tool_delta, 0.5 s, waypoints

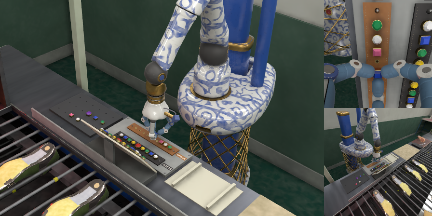R -2 1036 1313, 1 100 0, -96 1 -30, 11, tips 0 -14 133, 12 7 133, -11 6 132. Base. Camera 1068, 1 57 82, 100 -2 0

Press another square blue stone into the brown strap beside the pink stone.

R503496502500501500489t500509494i490491492m508495493
